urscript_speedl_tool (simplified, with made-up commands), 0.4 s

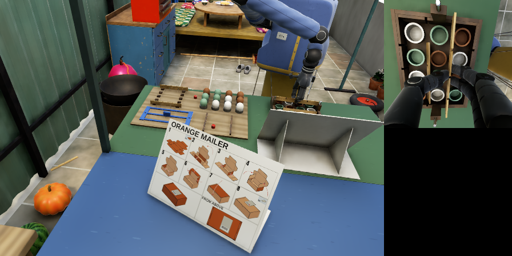R 613 707 1280, -1 100 8, 18 -8 98, 0, tips 0 -7 175, 15 13 177, -15 13 177. Base. Camera 1604, 2 59 81, 100 -3 0

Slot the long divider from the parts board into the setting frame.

speedl(in_tool([-0.001, -0.001, 0.016, 0.01, -0.08, 0.00]), a=5)
rq_move(255)
set_thumb([0.000, 0.000, 0.000])
set_index([0.000, 0.000, 0.000])
set_middle([0.000, 0.000, 0.000])
set_base([0.000, 0.000, 0.000])
